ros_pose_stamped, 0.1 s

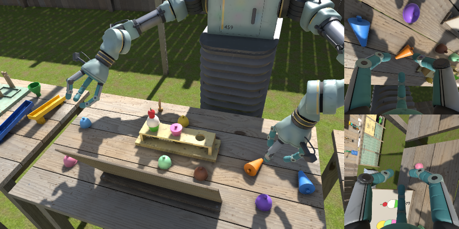R 647 -433 240, 72 -39 -57, -51 27 -82, 40, tips 0 -28 147, 24 14 147, -24 14 146. L 576 213 121, -1 -25 -97, 85 -52 12, 55, tips 0 35 147, 31 -18 147, -31 -18 147. Base. Camera 1128 149 732, -68 -33 -66, -37 93 -8
right_pose: {position: {x: 0.6470, y: -0.4329, z: 0.2401}, orientation: {x: -0.456, y: 0.761, z: -0.396, w: 0.238}}
right_gripper: {position: 0.0397}
right_thumb: {thumb_x: 0.0000, thumb_y: -0.0282, thumb_z: 0.1466}
right_index: {index_x: 0.0237, index_y: 0.0138, index_z: 0.1468}
right_middle: {middle_x: -0.0244, middle_y: 0.0137, middle_z: 0.1463}
left_pose: {position: {x: 0.5755, y: 0.2129, z: 0.1207}, orientation: {x: 0.868, y: 0.480, z: -0.067, w: 0.109}}
left_gripper: {position: 0.0549}
left_thumb: {thumb_x: 0.0000, thumb_y: 0.0354, thumb_z: 0.1467}
left_index: {index_x: 0.0308, index_y: -0.0177, index_z: 0.1467}
left_middle: {middle_x: -0.0307, middle_y: -0.0177, middle_z: 0.1467}
base: {forward: 0.0000, left: 0.0000, turn_left: 0.000}

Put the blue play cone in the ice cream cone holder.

right_pose: {position: {x: 0.6469, y: -0.4328, z: 0.2398}, orientation: {x: -0.456, y: 0.761, z: -0.396, w: 0.237}}
right_thumb: {thumb_x: 0.0000, thumb_y: -0.0286, thumb_z: 0.1470}
right_index: {index_x: 0.0238, index_y: 0.0137, index_z: 0.1468}
right_middle: {middle_x: -0.0241, middle_y: 0.0137, middle_z: 0.1463}
left_pose: {position: {x: 0.5974, y: 0.2710, z: 0.1040}, orientation: {x: 0.750, y: 0.658, z: -0.053, w: 0.034}}
left_gripper: {position: 0.0556}
left_thumb: {thumb_x: 0.0000, thumb_y: 0.0359, thumb_z: 0.1464}
left_index: {index_x: 0.0307, index_y: -0.0178, index_z: 0.1460}
left_middle: {middle_x: -0.0305, middle_y: -0.0178, middle_z: 0.1464}
base: {forward: 0.0001, left: -0.0001, turn_left: 0.000}
